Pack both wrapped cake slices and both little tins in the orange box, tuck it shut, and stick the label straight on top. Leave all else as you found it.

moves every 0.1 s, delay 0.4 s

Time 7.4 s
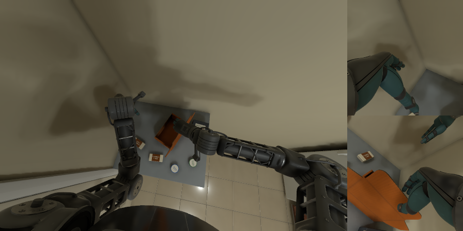C569 R515654288511594533411495545034t515522624i521571625m504571625r488572622e618604237 L447633311508599510577500436096t515512623i521394624m504394625r487393622e454646223 E510569

Rt500505500i500495500m500495500r500495500
hold
Rt500505500i500495500m500495500r500495500
Rt500505500i500495500m500495500r500495500
Rt500504500i500495500m500495500r500495500
Rt500504500i500494500m500495500r500495500
Rt500505500i500494500m500495500r500495500
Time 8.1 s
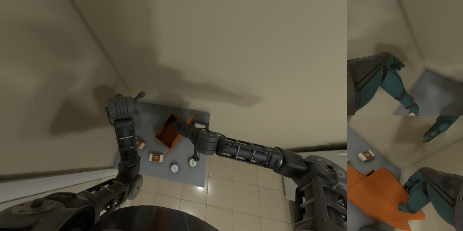C569 R515655288511594533411494545027t515526625i521568626m504568625r488568622e618604237 L447633311508599510577500436096t515512623i521394624m504394625r487393622e454646223 E510569

Rt500505500i500494500m500495500r500495500
Rt500505500i500494500m500494500r500494500
Rt500505500i500494500m500494500r500494500
Rt500505500i500494500m500494500r500494500
Rt500505500i500497500
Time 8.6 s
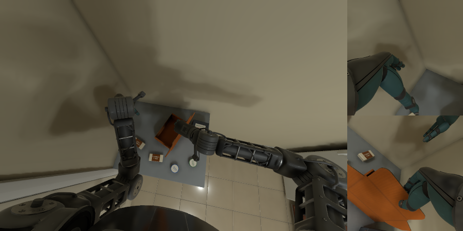C569 R515655288511594533411494545012t515532625i521559626m504560626r488561622e618604237 L447633311508599510577500436096t515512623i521394624m504394625r487393622e454646223 E510569

Rt500506498i500495498m500499499r500494500
Rt501517493i499489495m500496497
Rt503526487i498484492m501493495r501495498
Rt503528486i498483492r501494497
Ri500482492m500493497
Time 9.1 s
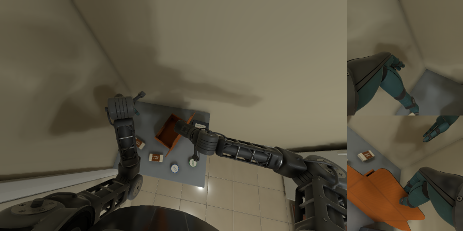C569 R515655288511594533411494545000t515538625i521553627m504552626r488552622e618604237 L447633311508599510577500436096t515512623i521394624m504394625r487393622e454646223 E510569

Rt502526488i501480491r500498499
hold
Rm501494497r501498499
hold
R499499501500499500500
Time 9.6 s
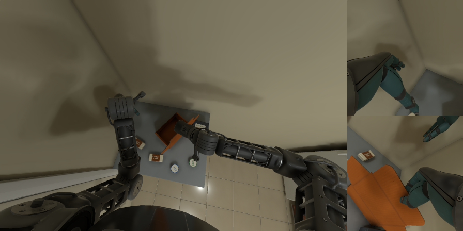C569 R515655288511594533411494545000t516541624i520554626m504551624r488547621e618604237 L447633311508599510577500436096t515512623i521394624m504394625r487393622e454646223 E510569

R493494503500492500500
R488488506500484500500e499481516
R488480507500479500500
R491474507500477500500
R491476507500476500500
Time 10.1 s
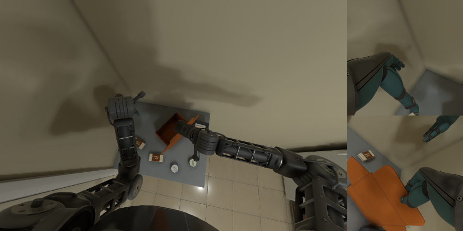C569 R515655288511594533411494545000t516540624i520553626m504551625r488547621e618604237 L447633311508599510577500436096t515512623i521394624m504394625r487393622e454646223 E510569

R491481509500476500500
R490489510500476500500
R489494510500476501500
R489497510499476500500
R489498510499476500500
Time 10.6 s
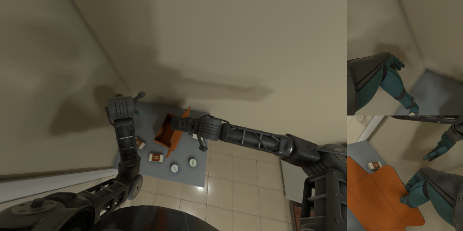C569 R508644292497594535400495505000t516540624i520553626m504551625r488548622e618588248 L447633311508599510577500436096t515512623i521394624m504394625r487393622e454646223 E510569

R489498510500475500500t500526488r500498499
R490499509500475501500
R491499509500476501500
R492500509500476500500
R493500509500476500500
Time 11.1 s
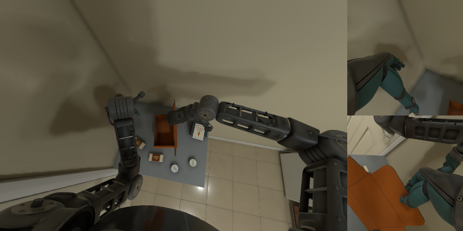C569 R502642297484594531406495466000t516540624i520553626m504551625r488548622e612585254 L447633311508599510577500436096t515512623i521394624m504394625r487393622e454646223 E510569

R494500509500476500500
R495500508500476500500e470498516
R495499508500476500500e468496516
R497499508501476500500e469495514
R497500506501476500500
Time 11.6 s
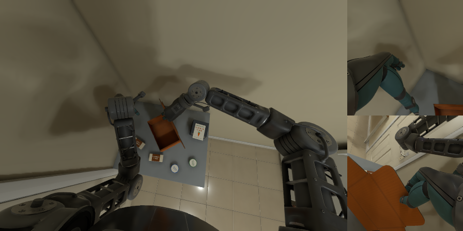C569 R497641302471594519434494425000t516540624i520553626m504551625r487548622e596590263 L447633311508599510577500436096t515512623i521394624m504394625r487393622e454646223 E510569

R498500505500476500500
R498500503500476500500
R499499502500476499500
R499500502500476499500
R499505501500478500500
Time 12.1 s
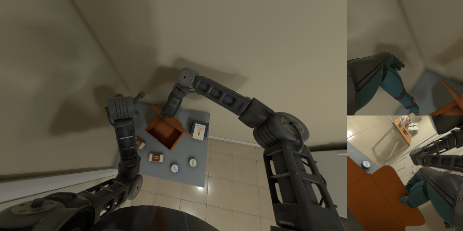C569 R495641305465593507469495405000t516540624i520553626m504551625r487548622e582589269 L447633311508599510577500436096t515512623i521394624m504394625r487393622e454646223 E510569

R500512500500481500500t499526488m500495497r501497498e474497503
R500521500500488499500
R500526501
R500526499
R500519500
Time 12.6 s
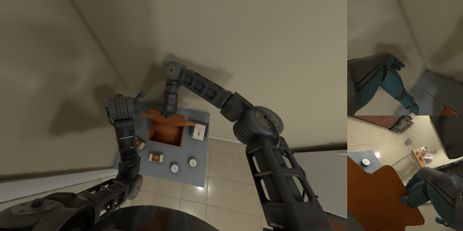C569 R494642306466593491512495401000t516540624i520553626m504551625r487548622e565587272 L447633311508599510577500436096t515512623i521394624m504394625r487393622e454646223 E510569

R500510500
hold
R500500500501500500500
hold
hold
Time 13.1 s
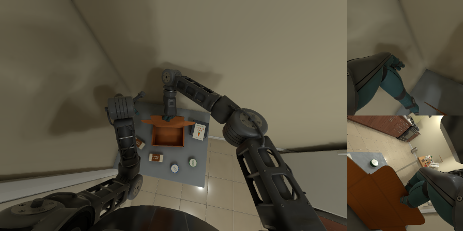C569 R494654305467594487522494403000t516540624i520553626m503551625r488548621e558590272 L447633311508599510577500436096t515512623i521394624m504394625r487393622e454646223 E510569

R503500499500502500500
R505500498500504500500t499525488i499479491r500498499
R506500498500505501500
R504499498500504501500
hold
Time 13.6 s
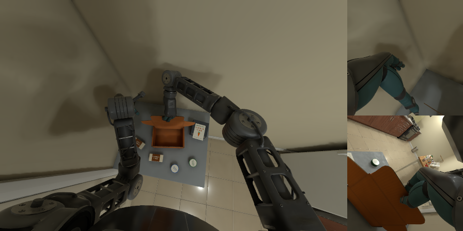C569 R494654305468594488522495403000t515540624i520553626m503551625r488548621e559591272 L447633311508599510577500436096t515512623i521394624m504394625r487393622e454646223 E510569

R501500499500501500500
hold
hold
Rt499520492i499485494m501496499
Rt499507498i500495499m500499500r500499500
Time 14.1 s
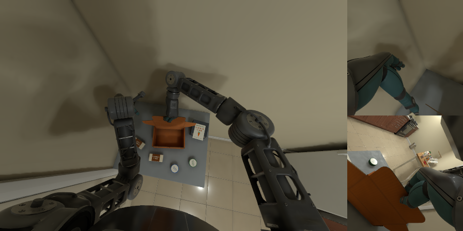C569 R496654305466594490516495401000t515540624i521552626m503551625r487549622e564592271 L447633311508599510577500436096t515512623i521394624m504394625r487393622e454646223 E510569

Rt500499500i499501500m500501500r500501500
Rt500497499i500506501m500503499r500504500
Rt500496499i500507501m500506500r500504500
Rt500490499i500515499m500512500r500512500
Ri500514499r500511500
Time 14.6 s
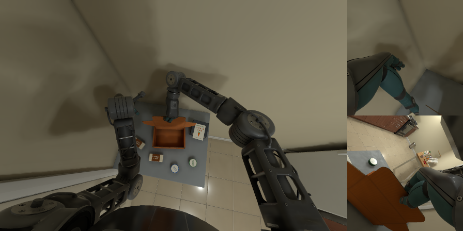C569 R496654304466594490516495401000t516539624i522552626m504551625r487549622e565592271 L447633311508599510577500436096t515512623i521394624m504394625r487393622e454646223 E510569

Rt500496500i500508498
Ri500501500r500505500
Rt500502501i500499500r500502500
Ri500499500
hold
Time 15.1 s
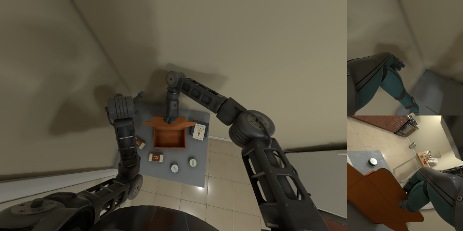C569 R496654304466594490516495401019t516529624i521563626m504562625r487560622e564592271 L447633311508599510577500436096t515512623i521394624m504394625r487393622e454646223 E510569

hold
R500488500
R500476500e505488504
R500471501e505484505
R500475501
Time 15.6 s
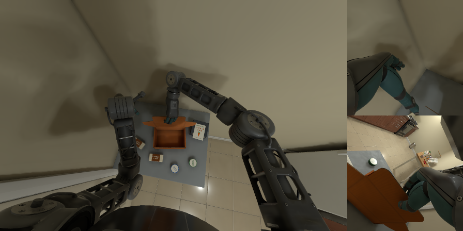C569 R496654304466594490516495401020t516529625i521565626m504564625r487565622e564592271 L447633311508599510577500436096t515512623i521394624m504394625r487393622e454646223 E510569

R500485500
hold
hold
hold
R501500500 L502500501 B500500501
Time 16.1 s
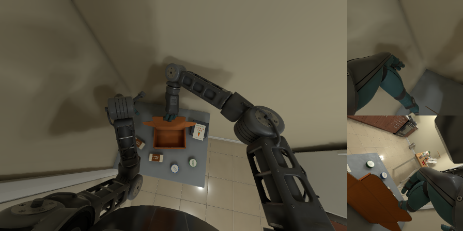C569 R497643305466594491516496401020t516529625i521565626m504564625r487565622e567587273 L447633311508599510577500436096t515512623i521394624m504394625r487393622e454646223 E510569

R505500501500501500500 L505500503500501500500 B499500505
R508500502500502500500 L509500506500502500500 B498500510
R509500502500503500500 L510500506500503500500 B497500512
R507500502 L507500505 B497500510
R504500501
L501500501
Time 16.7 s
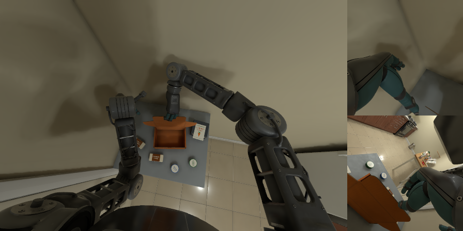C569 R498643305466594491515496401020t516529625i521565626m504564625r487565622e568586272 L448633312508599510577500436096t515512623i521394624m504394625r487393622e455646224 E510569

hold
hold
hold
R510499488503504501500t499488500i500511500m500512501r500510500 L510508502505508505500t500489501i500511501m500512500r500512500e476506490
R521498475506509502500t499476500i500523500m500522501r500524500 L520517504510516510500e451509482
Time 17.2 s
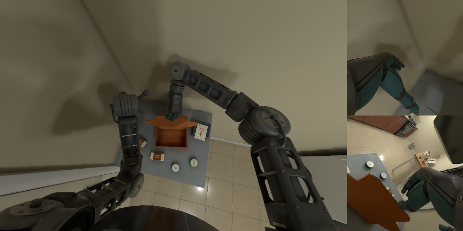C569 R500643306466594491513496401020t516529625i521565626m504564625r487565622e571586272 L451633314508599510575500434096t515512623i521394624m504394625r487393622e456646225 E510569

R531501464508513502500t500476500i500523500r500523500 L526519502511520513500t500488501i500511500m500512500r500511500e440507486
R532504461508516502500m500515499r500516499 L528514502510521513500t500495500i500504500m500505500e441501498
R532513460505518501500 L529508502509522513500t500496500m500501500r500503500e449496506
R530524462502519501500 L529504501507523513500t500489501i500506501m500503500e464495507
R527535468500519501500 L530498501506523513500t500496500i500502500m500501500r500501500e478496509
R525542475498519500500 L531494500506523513500t500502500e485496511
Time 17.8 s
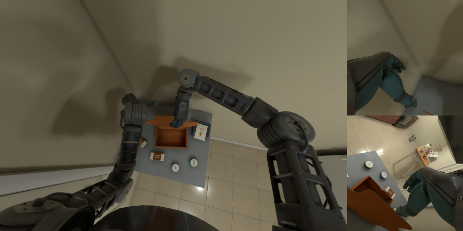C569 R508642297464593503501504400060t515509625i521585626m504583626r487585622e590587267 L458638315498598520560517422079t515501624i521406625m504406625r488405622e439648220 E510569

R522545481497519500500 L531489500505523513500i500498499e489496515
R521547484496518501500 L530486499504523513500e492495519
R520547487496516501500 L531484499503523513500i500499500e495495522
R518545488497515500500 L531484499502523514500e498494524
R515539490497513500500 L531485500501523514500e501493525
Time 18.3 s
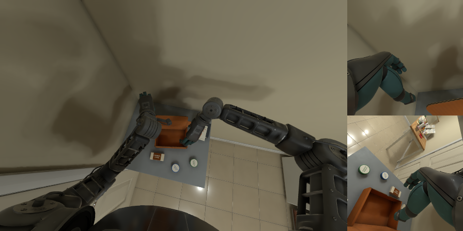C569 R523656280467592519467508406073t515503625i521590626m504591625r487592621e616592247 L473639316486592536517539409069t515494625i521411626m504409625r488408622e422646225 E510569

R513531493498510500500 L530488500501522514500e501492525
R507517496499506500500 L529492501500522513500
R502505499 L529496502498523513500
R500500501 L528501503497523514500
L527505504496523514500
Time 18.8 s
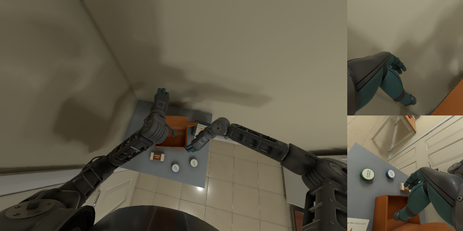C569 R533680273472594522441502420073t515503625i521590626m504591625r487592621e623600234 L490631316480585548468541415073t515497625i521409625m504409625r488408622e420643237 E510569

L526511505495522514500
L525516506494521514500
L523520507493520514500
L519520507493517512500
L511512504496510507500
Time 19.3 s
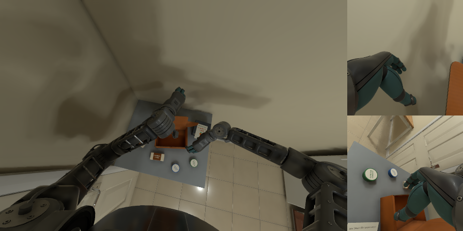C569 R535685272474594523436501423073t515503625i521590626m504591625r487592621e623601232 L505630318480582554427524436073t515497625i521409625m504409625r488408622e422638250 E510569

hold
hold
L499500500
hold
L500500500e507508491
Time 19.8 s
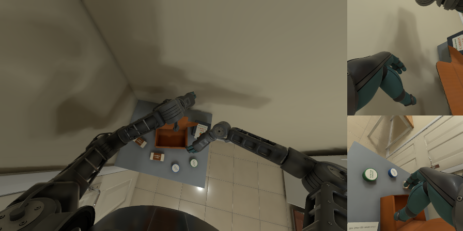C569 R535685272474594523436501423073t515503625i521590626m504591625r487592621e623601232 L516638321478582552408500462073t515497625i521409625m504409625r488408622e426633260 E510569

Le516515480
L501501499e522518473
Le524517472
L500501499500500500500e524514474
Le515508484
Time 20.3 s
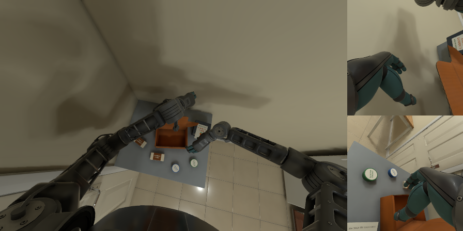C569 R535685272474594523436501423073t515503625i521590626m504591625r487592621e623601232 L516638321478582552408500462073t515497625i521409625m504409625r488408622e427634259 E510569

hold
hold
hold
B500500501
B497500507
